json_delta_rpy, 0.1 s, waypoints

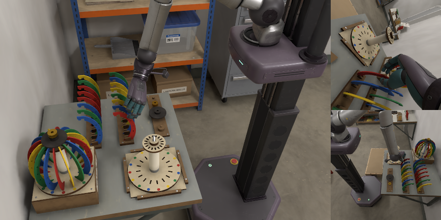R 544 21 158, 50 7 -86, -4 100 6, 18, tips 15 30 125, 24 63 125, 6 63 126, -10 40 66, -22 39 60. Base. Camera 593 923 991, -15 -72 -67, -98 19 1

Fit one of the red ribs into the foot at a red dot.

{"arm": {"position": {"x": 2.1, "y": 1.1, "z": -2.8}, "rotation": {"roll": -0.1, "pitch": -0.1, "yaw": 0.0}, "grip": 0.16, "thumb": {"thumb_x": -0.1, "thumb_y": 3.5, "thumb_z": 0.0}, "index": {"index_x": 0.0, "index_y": -2.4, "index_z": 0.0}, "middle": {"middle_x": 0.0, "middle_y": -2.9, "middle_z": 0.0}, "little": {"little_x": 0.1, "little_y": 0.0, "little_z": 0.1}}, "base": {"forward": -0.3, "left": -0.2, "turn_left": 0.0}}
